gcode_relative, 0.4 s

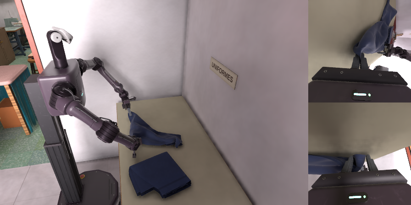R 427 -32 17, 0 82 -57, -100 0 0, 40. L 434 284 40, 20 -79 -59, 3 -59 80, 3. Base. Camera 385 -1174 1033, 15 84 -52, 98 -19 -1

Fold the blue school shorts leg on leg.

T1 G91 G1 X-0.1 Y0.3 Z0.0 A-0.1 B0.1 C0.0 S30.0
T2 G91 G1 X0.0 Y0.0 Z0.0 A0.0 B0.0 C0.0 S0.1
